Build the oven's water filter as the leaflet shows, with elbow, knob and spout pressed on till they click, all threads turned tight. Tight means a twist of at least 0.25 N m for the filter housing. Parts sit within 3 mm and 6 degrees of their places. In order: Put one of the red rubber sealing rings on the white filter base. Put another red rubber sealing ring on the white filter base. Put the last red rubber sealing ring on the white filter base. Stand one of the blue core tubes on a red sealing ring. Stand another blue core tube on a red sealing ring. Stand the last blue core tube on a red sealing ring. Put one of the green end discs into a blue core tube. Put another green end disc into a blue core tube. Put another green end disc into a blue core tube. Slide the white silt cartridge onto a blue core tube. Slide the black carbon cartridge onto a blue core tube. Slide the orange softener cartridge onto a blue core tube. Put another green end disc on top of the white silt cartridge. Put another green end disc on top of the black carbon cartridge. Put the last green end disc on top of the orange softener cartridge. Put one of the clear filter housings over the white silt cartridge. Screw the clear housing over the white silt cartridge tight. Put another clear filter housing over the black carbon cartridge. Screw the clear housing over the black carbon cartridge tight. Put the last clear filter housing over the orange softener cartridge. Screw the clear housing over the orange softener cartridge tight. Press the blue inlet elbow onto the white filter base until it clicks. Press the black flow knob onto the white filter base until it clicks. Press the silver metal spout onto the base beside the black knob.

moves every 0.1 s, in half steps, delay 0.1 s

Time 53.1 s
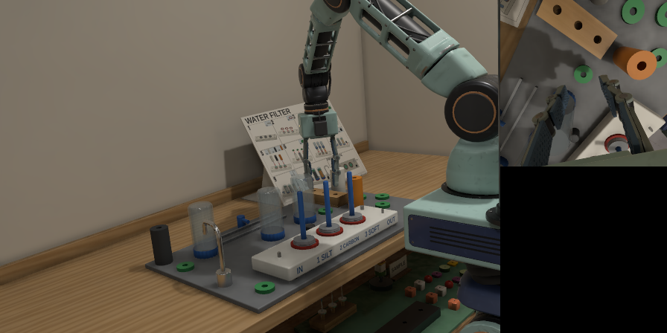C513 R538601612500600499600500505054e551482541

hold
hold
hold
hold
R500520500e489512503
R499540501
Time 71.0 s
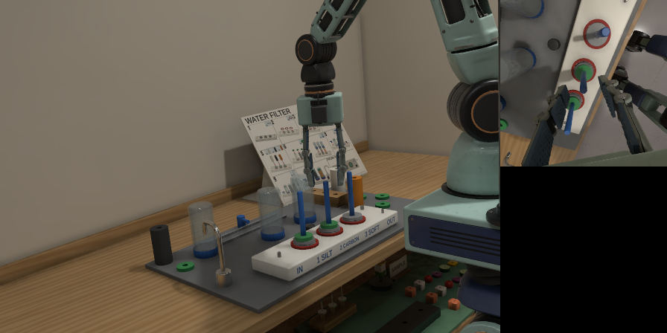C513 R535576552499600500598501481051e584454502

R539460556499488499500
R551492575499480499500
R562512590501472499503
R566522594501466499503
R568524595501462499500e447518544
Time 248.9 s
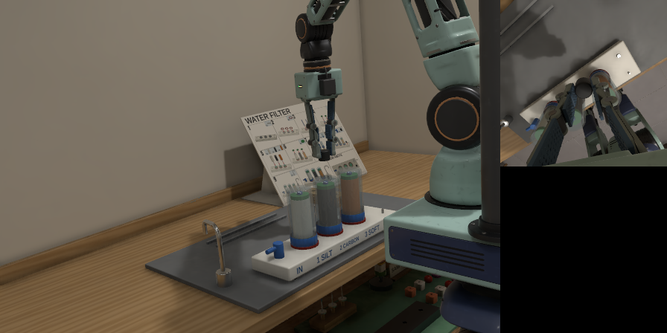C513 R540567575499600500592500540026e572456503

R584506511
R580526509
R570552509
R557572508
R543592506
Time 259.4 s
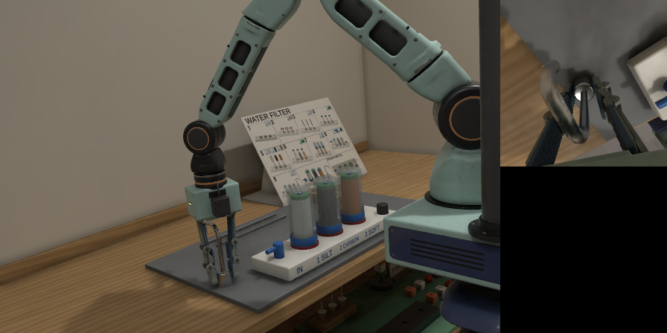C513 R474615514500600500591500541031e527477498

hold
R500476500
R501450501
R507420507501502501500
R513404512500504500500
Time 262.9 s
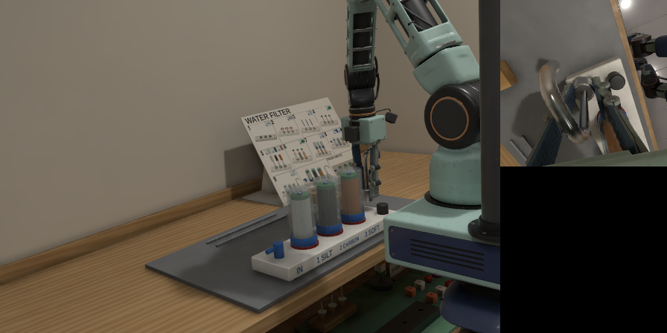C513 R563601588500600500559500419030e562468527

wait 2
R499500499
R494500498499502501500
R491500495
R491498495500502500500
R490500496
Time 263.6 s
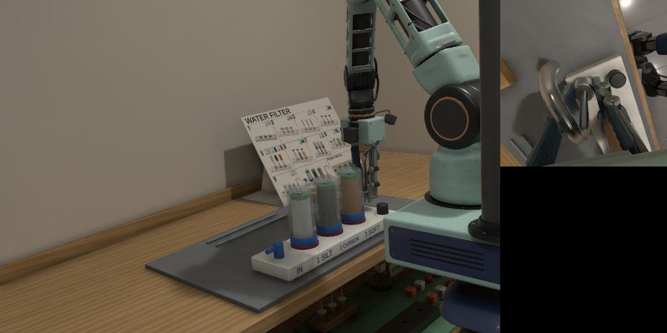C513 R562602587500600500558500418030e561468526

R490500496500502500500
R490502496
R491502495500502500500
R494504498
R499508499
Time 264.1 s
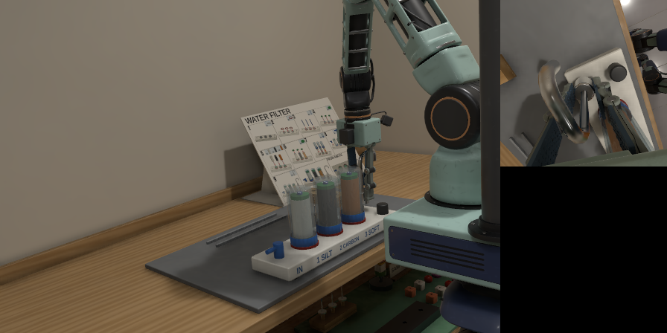C513 R559602586500600500557500418030e560468526

R499510499
R499510499
R500508500
R500510500
R500510500
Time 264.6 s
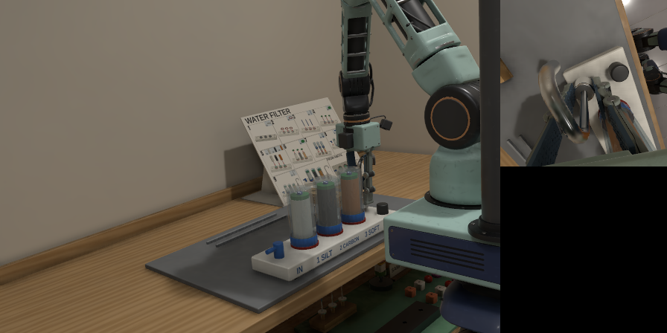C513 R559605586500600500557500418030e559469528

R500508500
R500508500
R500512500
R500500500
hold
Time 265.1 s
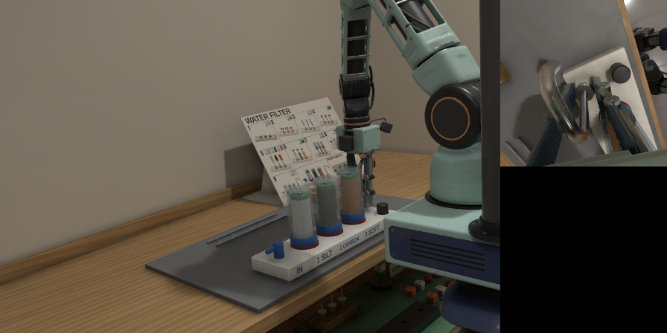C513 R559606586500600500556500417030e559470528

hold
hold
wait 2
R500506500
R500512500
R500518500
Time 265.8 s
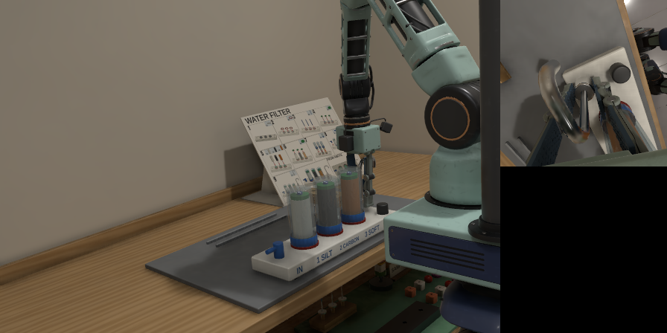C513 R559606586500600500556500417030e559470529

R500524500
R500526500
R500528500
hold
hold
R500518500
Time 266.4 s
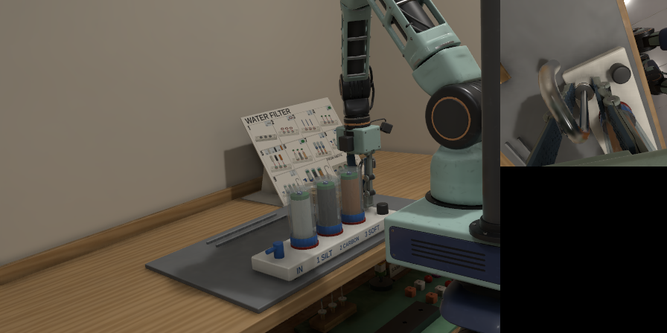C513 R559606586500600500557500417030e559470529

R500508500
R500502500
R500498500
hold
hold
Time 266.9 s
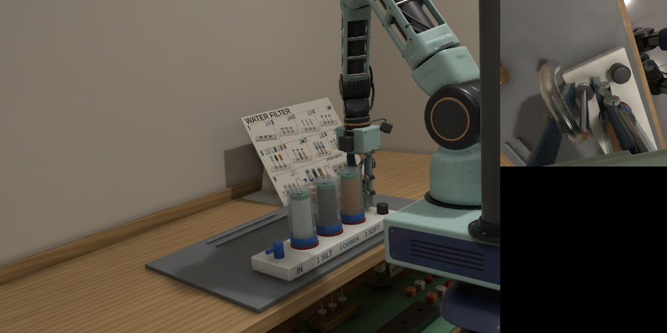C513 R559606586500600500556500417030e559470528

R500498500500500500513
hold
hold
hold
hold
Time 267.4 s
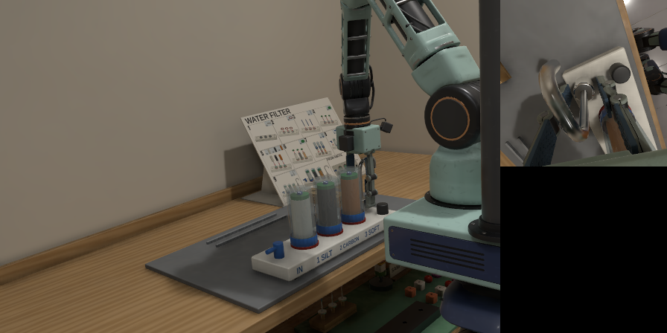C513 R559606586500600500557500417044e559469528

hold
R500488500
R500464500
R500432500
R500402500
R500386500
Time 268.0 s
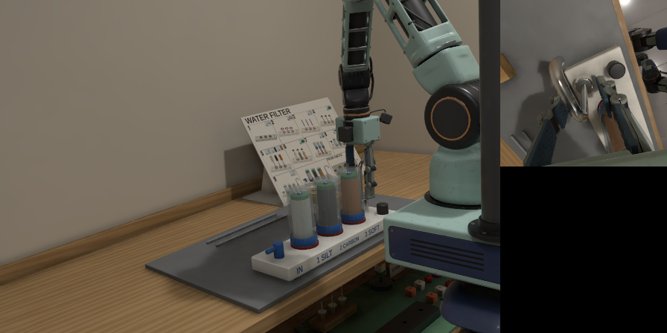C513 R559595586500600500557500418044e563464520

R500378500
R503386503
R510402509
R521422521
R536440535
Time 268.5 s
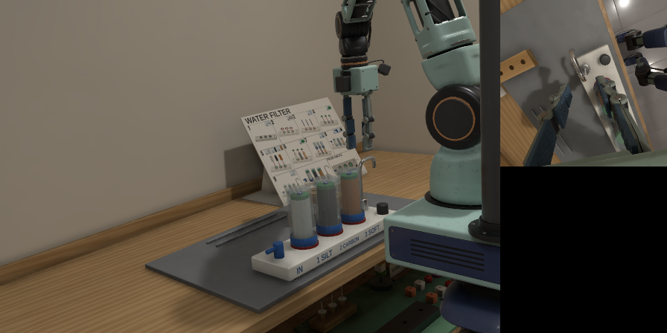C513 R561566587499600500557501418044e571457508

R538458536
R530474529
R519486517
hold
R500498503501502499500
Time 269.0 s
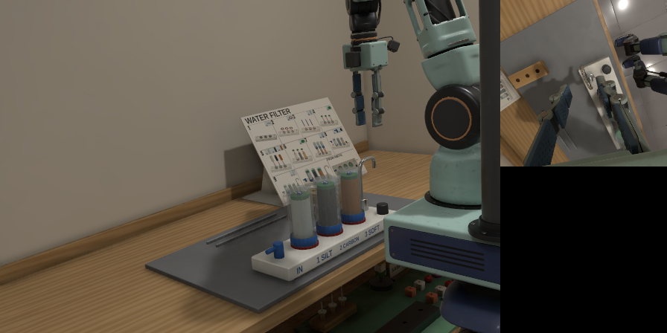C513 R568557594500600499557500418044e572458511

R499500501
hold
hold
hold
hold
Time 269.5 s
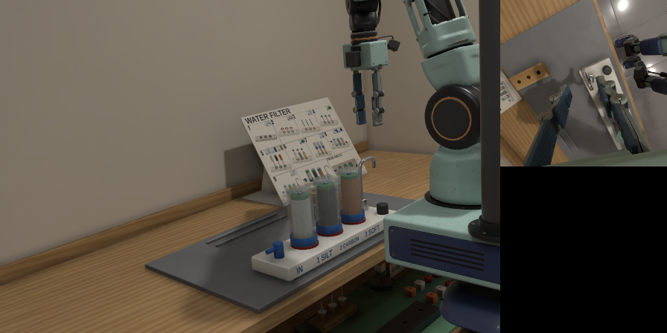C513 R568557594500600500556500417044e572458511

hold
hold
hold
hold
hold
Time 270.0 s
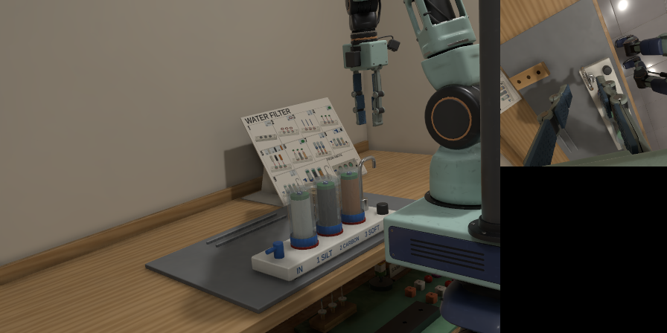C513 R568557594500600500556500417044e572458511

done
